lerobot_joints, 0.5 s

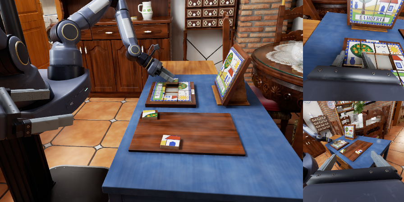R joints 76 21 5 105 52 90 41, 323 -416 242, 64 74 -23, 73 -67 -14, 110. L joints 45 49 24 122 -5 -43 136, 522 300 55, 82 0 -57, 0 -100 0, 55. Torso joints 463. Base. Camera 577 -806 435, -13 90 -41, 99 12 -5
{"right_j1.pos": 75.6, "right_j2.pos": 21.5, "right_j3.pos": 5.2, "right_j4.pos": 104.8, "right_j5.pos": 51.9, "right_j6.pos": 90.2, "right_j7.pos": 41.2, "right_grip.pos": 100, "left_j1.pos": 45.5, "left_j2.pos": 49.1, "left_j3.pos": 23.7, "left_j4.pos": 122.2, "left_j5.pos": -5.0, "left_j6.pos": -43.3, "left_j7.pos": 136.0, "left_grip.pos": 50, "t1.pos": 463.0, "forward.pos": 0.0, "left.pos": 0.0, "turn_left.pos": 0.0}

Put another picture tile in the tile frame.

{"right_j1.pos": 75.6, "right_j2.pos": 21.5, "right_j3.pos": 5.2, "right_j4.pos": 104.9, "right_j5.pos": 51.9, "right_j6.pos": 90.1, "right_j7.pos": 41.2, "right_grip.pos": 100, "left_j1.pos": 45.5, "left_j2.pos": 49.4, "left_j3.pos": 23.5, "left_j4.pos": 122.2, "left_j5.pos": -4.9, "left_j6.pos": -43.6, "left_j7.pos": 135.8, "left_grip.pos": 42, "t1.pos": 463.1, "forward.pos": 0.0, "left.pos": -0.1, "turn_left.pos": 0.0}
